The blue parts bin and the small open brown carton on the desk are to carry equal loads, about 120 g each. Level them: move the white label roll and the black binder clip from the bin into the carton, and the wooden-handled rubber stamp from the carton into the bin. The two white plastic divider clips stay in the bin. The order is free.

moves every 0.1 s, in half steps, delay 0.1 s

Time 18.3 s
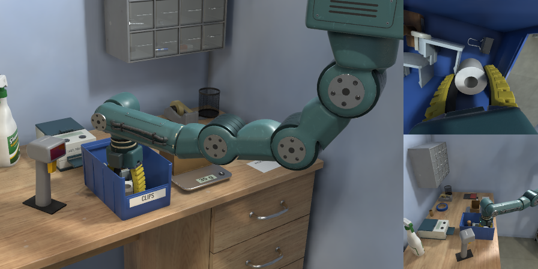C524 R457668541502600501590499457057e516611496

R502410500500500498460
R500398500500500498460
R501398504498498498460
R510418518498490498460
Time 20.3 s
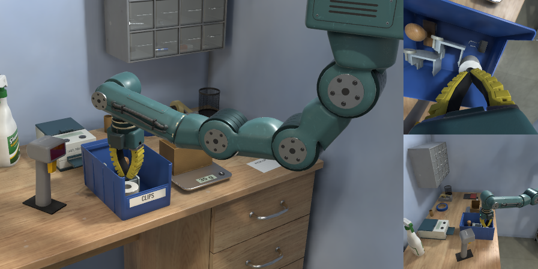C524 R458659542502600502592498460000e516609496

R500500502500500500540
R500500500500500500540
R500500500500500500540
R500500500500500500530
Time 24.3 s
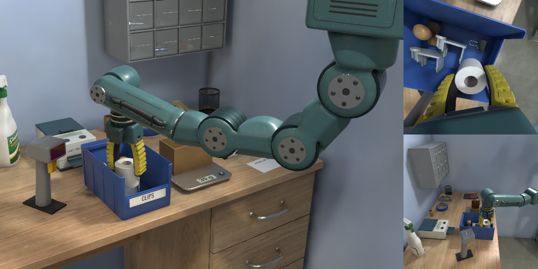C524 R458649542503600503591499460055e514604496

R519438531498482500500
R531466546500472498500
R537486555500466498500
R538498559500466500500
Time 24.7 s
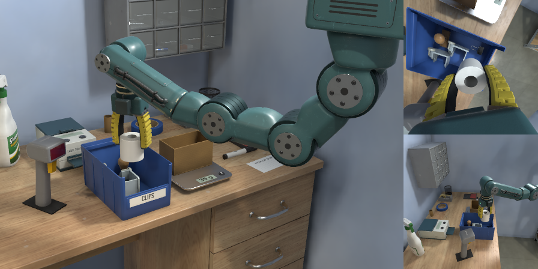C524 R463637549503600502597498475055e516600502

R538500559502464500500
R538500559502464500500
R538500559500464500500
R538498561500464500500
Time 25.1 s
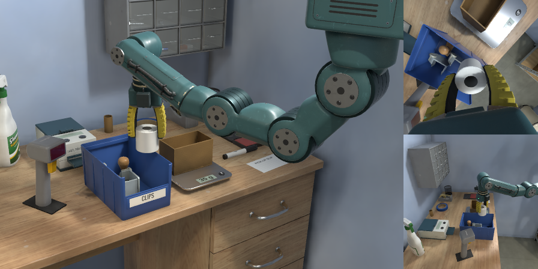C524 R470638561502600503600498498055e518600506

R538498561500464500500
R538498559502464500500
R540500559502464500500
R540502559500464500500
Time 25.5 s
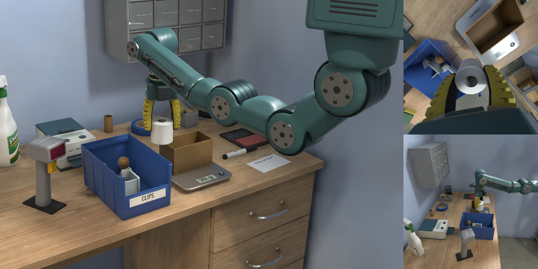C524 R480637576501600503596498529055e522597516

R538504559500466500500
R541512564502474502500
R544520566502484502500
R539524557500492500500
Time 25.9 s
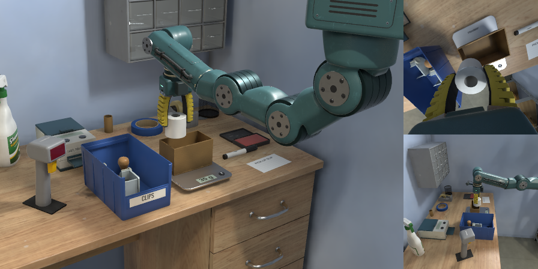C524 R489640589500600503587498550055e525593524

R526518541
R513510522
hold
hold
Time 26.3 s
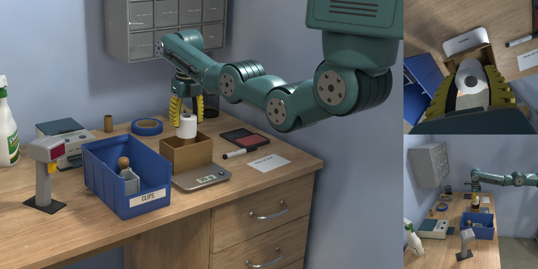C524 R494643597500600503586499552055e526590528

hold
hold
R498526500
R498554500
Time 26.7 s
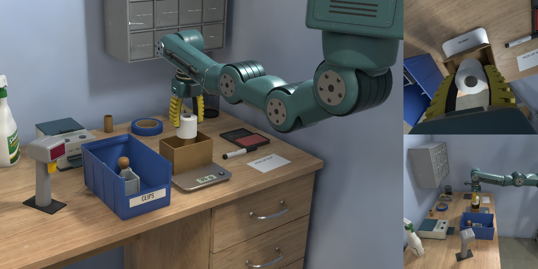C524 R493643597500600503586498551055e526591528

R500572498
R500574500e498516500
R500566500e502514500
R500550502
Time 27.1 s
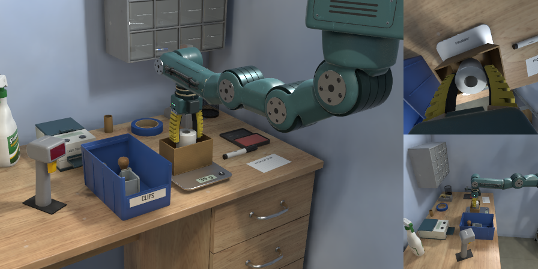C524 R493659597500600503586498552055e526594528

R500538502
R498526502
R498514500e502512498
Re501512496
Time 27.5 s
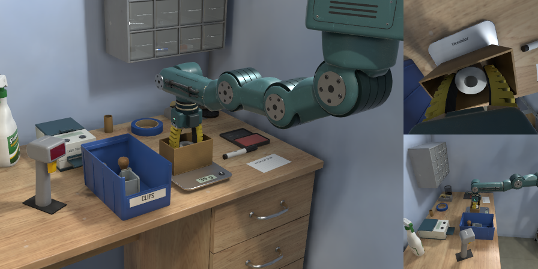C524 R493667597500600503586498551055e525596529

hold
hold
R500500500500500500513
hold
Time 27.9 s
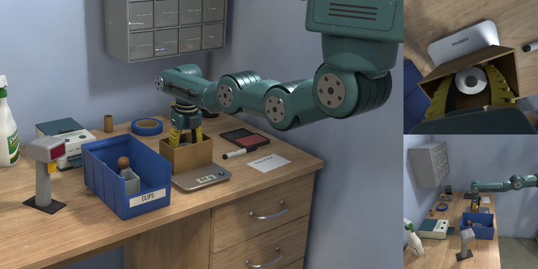C524 R493667597500600503586498551055e525597528

hold
hold
hold
hold
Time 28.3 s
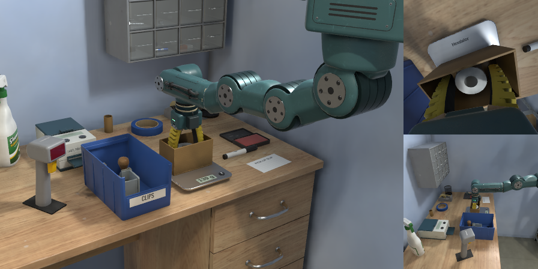C524 R493667597500600503586498551069e525597528

R500476500
R500448500
R500424500500498500500
R499416494500496498500
